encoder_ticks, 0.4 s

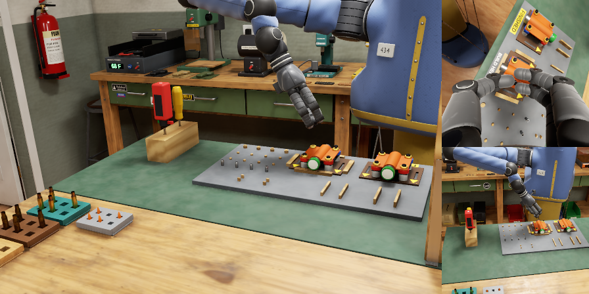R joints 109 46 -102 132 -51 19 136, 536 -16 115, -13 51 -85, 69 66 29, 0, tips 0 -13 159, 15 6 159, -15 10 161. Torso joints 634. Camera 1516 794 515, -59 -74 -34, -77 64 -6
3287,2569,888,3550,1470,2266,3596,0,0,-13,159,15,6,159,-15,10,161,634

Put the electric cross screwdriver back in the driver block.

3171,2704,892,3588,1652,2199,3563,0,0,-11,157,15,6,160,-15,7,159,635
